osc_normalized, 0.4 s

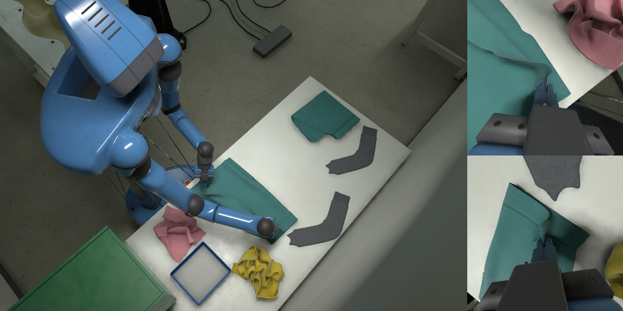R 633 -206 853, 19 28 -94, 10 -96 -27, 5. L 269 -74 863, 2 -51 -86, -96 -25 12, 4. Base. Camera 484 -662 2513, -5 43 -90, 98 19 3

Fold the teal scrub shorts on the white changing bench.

[-0.009, -0.024, -0.048, 0.001, 0.002, 0.047, 0.94, 0.009, -0.001, -0.096, 0.043, -0.031, -0.060, 0.93, 0.000, 0.000, 0.000]
